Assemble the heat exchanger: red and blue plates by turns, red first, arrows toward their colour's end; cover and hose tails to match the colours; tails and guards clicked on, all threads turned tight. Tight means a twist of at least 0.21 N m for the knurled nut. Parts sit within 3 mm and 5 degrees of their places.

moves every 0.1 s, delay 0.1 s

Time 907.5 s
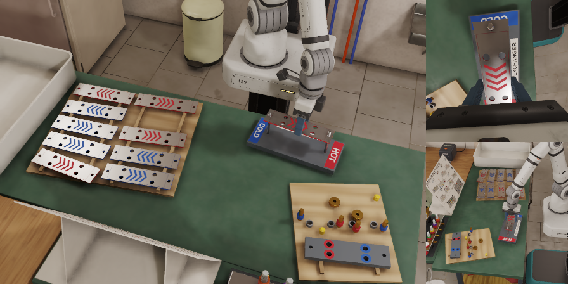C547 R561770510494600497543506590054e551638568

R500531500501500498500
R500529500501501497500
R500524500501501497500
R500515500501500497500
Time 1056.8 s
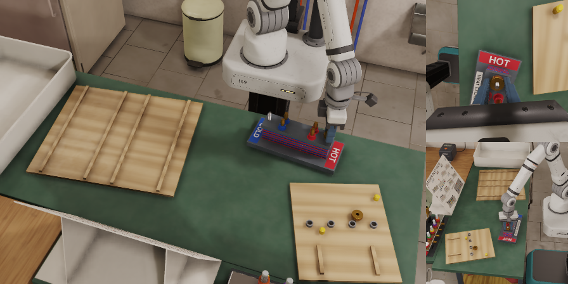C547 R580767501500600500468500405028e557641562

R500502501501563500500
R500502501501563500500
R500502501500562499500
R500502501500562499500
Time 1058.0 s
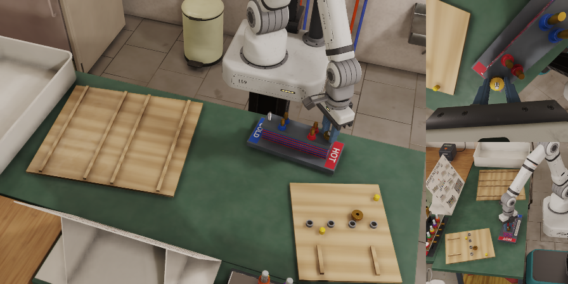C547 R580767501500600500493500600028e557641562

R500502501501562500500
R500502501501561500500
R500502501500553500500
R500502501500541500510
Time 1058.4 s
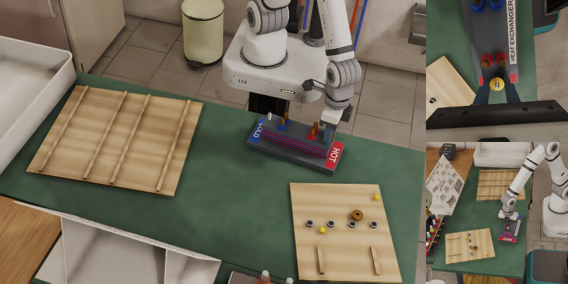C547 R580767501500600500568500573028e557641562

R500502501501524500507
R500502501501510500500
hold
hold
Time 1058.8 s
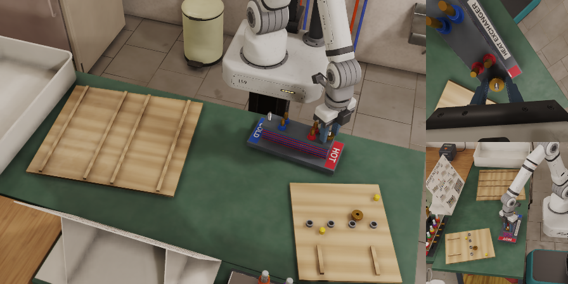C547 R580768501500600500582500557035e557641562

R500499500
hold
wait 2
R500500500500486500500
R500500500500470500500
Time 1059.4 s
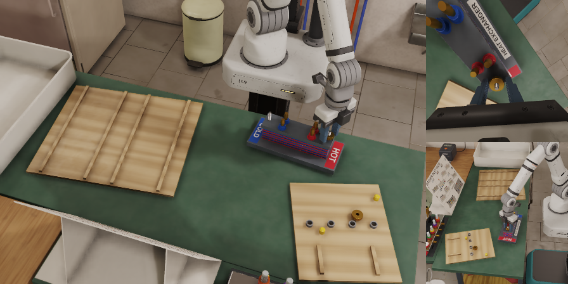C547 R580768501500600500582500558035e557641562

R500500500500455500500
R500500500499446500500
R500500500499441500500
R500499501500440500500
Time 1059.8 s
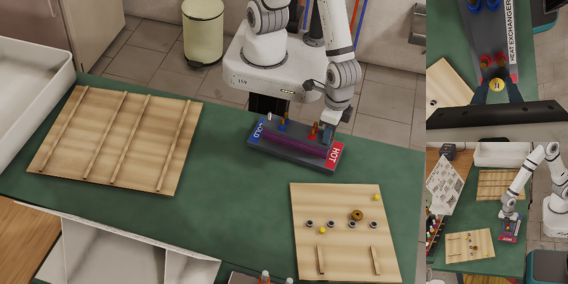C547 R580768501500600500528500596035e557641562

R500499500500440500500
R500500500500440500500
R500500500500440500500
R500500500500440500500
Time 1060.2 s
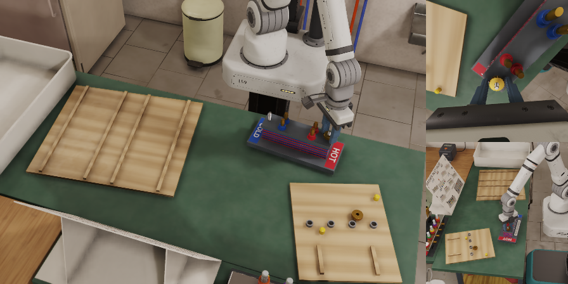C547 R580768501500600500446500584035e557641562

R500500500500440500500
R500500500500440501500
R500500500500440501500
R500500500500440500500
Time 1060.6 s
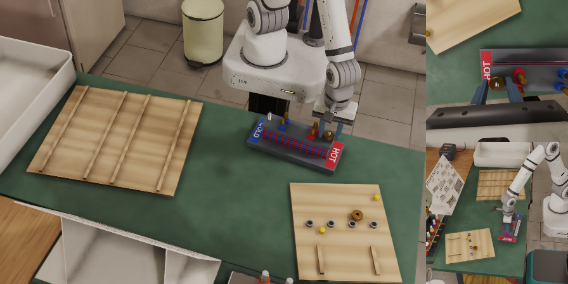C547 R580768501500600500401500515035e557641562

R500500500500440500500
R500499500499440500500
R500499500499440500500
R500500501500440500500
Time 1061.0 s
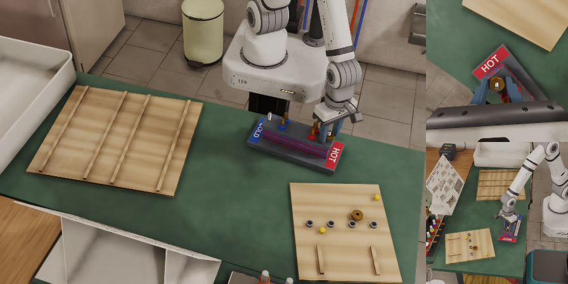C547 R580767501500600500431500428035e557641562

R499500500500440500500
R500500500500439500500
R500499500500439500500
R500500500499440500500
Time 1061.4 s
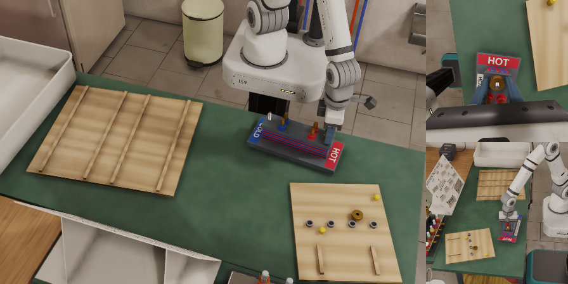C547 R580767501500600500499500400035e557641562

R500500500499440500500
R500500501499440501500
R500499500500440501500
R500499500500442500500
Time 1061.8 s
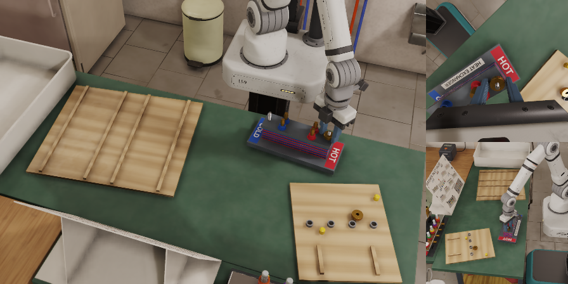C547 R580767501500600500575500434035e557641562

R500500500500450500500
R500500500500460500478
R500500500500477500500
hold
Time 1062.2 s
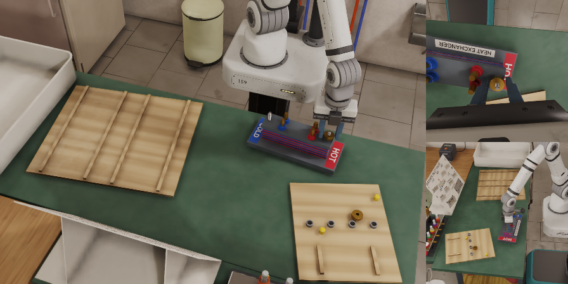C547 R580767501500600500600500493029e557641562

R500500500500499500500
R500500500500502500500
R500500500500514500500
R500500500500529500500
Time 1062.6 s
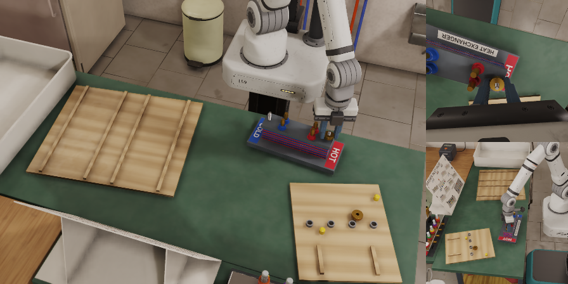C547 R580767501500600500600500494027e557641562

R500500500500544500500
R500500500500554500500
R500500500500559500500
R500500500500560500500
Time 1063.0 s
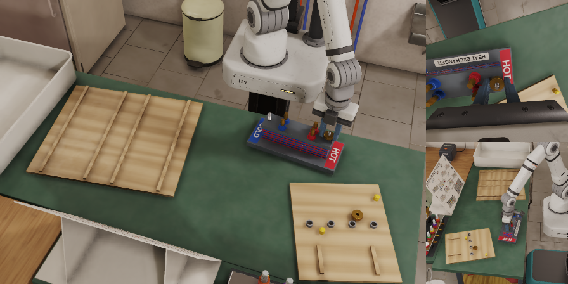C547 R580767501500600500576500434027e557641562

R499500500500560500500
R499500500500560500500
R499500501500560500500
R499500501500560500500
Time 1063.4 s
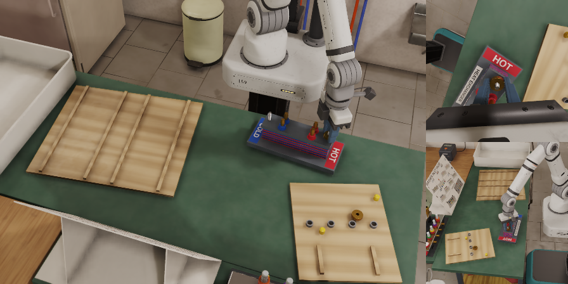C547 R580767501500600500500500400027e557641562

R499500501500561500500
R499500501500561499500
R499500501500560499500
R499500501501560500500
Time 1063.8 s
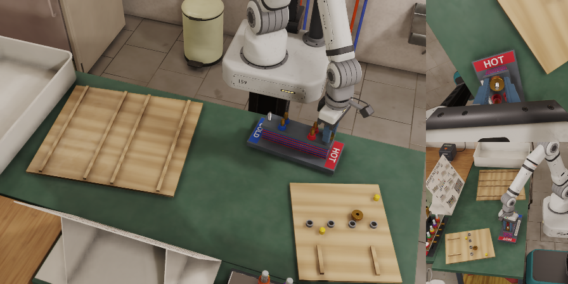C547 R580767501500600499418500443027e557641562

R499500501501560500500
R500500501501560500500
R500500501501560499500
R500500502500560499500
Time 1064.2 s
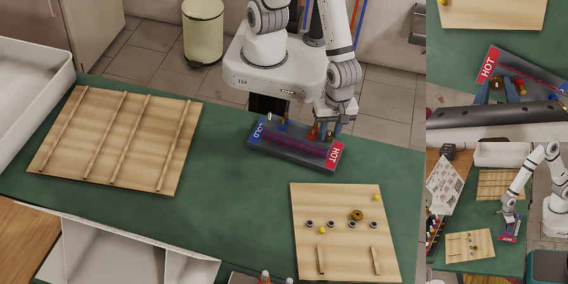C547 R580767501500600500401500514027e557641562

R500500501500560499500
R500500501500560499500
R500500501500561499500
R500500501500561499500
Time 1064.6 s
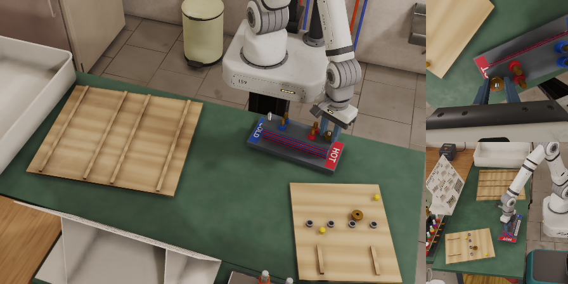C547 R580768501500600500455500589027e557641562

R501500501500560500500
R501500501500560500500
R501500501500560499500
R501500501500558499500
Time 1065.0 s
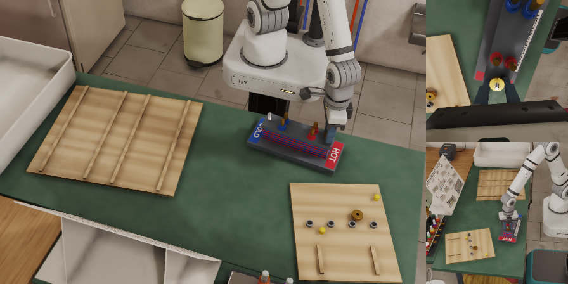C547 R580768501499600500528500596027e557641562

R501500501500551499500
R500500500501540500510
R500500500501523500507
hold
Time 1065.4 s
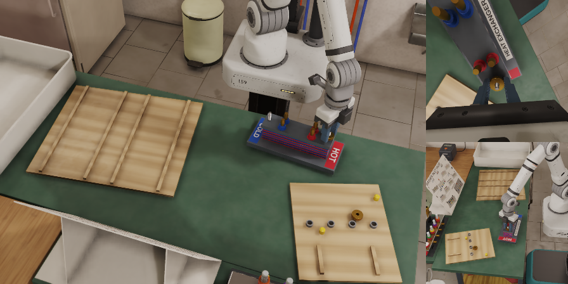C547 R580768501499600500581500559027e557641562

hold
hold
hold
R500500500500486500500
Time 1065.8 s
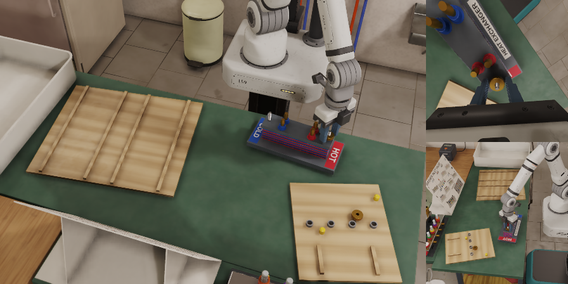C547 R580768501500600500582500557034e557641562

R500500500500470500500
R501500500500455500500
R500500500500446500500
R500500501500441500500
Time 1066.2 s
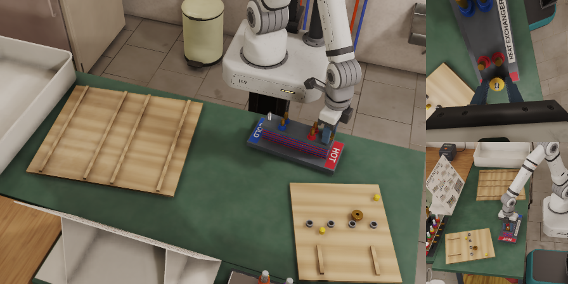C547 R580768501500600500538500592034e557641562

R500500501500440500500
R500499500500440499500
R500500500500440500500
R500500500499440500500
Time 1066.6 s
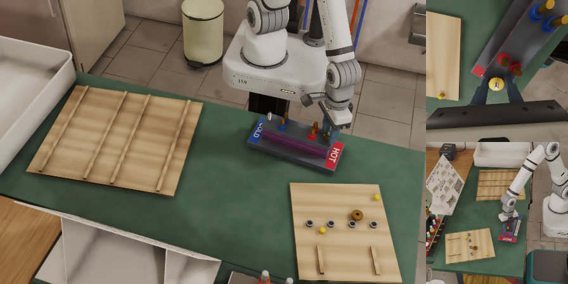C547 R580768501500600500446500584034e557641562

R500500500500440500500
R500499500500440500500
R500500500500440500500
R500500500500440500500
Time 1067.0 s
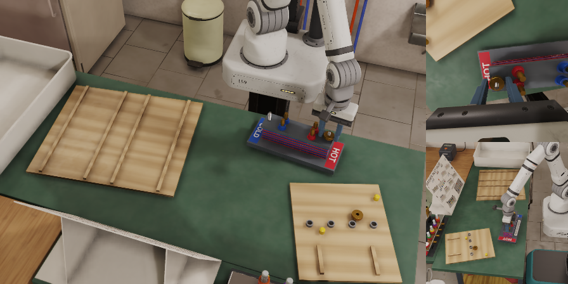C547 R580768501500600500403500525034e557641562

R500500500500440500500
R500500500499439500500
R500500500499439500500
R500499500500440501500
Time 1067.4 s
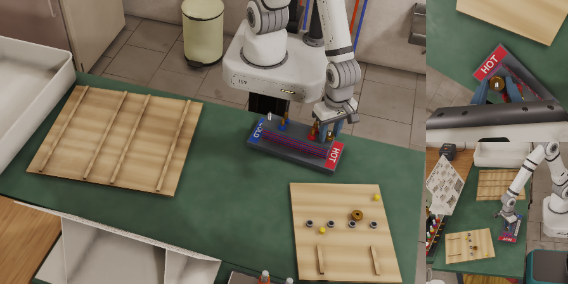C547 R580768501500600500418500443034e557641562

R500500500500440501500
R500500500500440500500
R500500501500440500500
R500499500499440500500
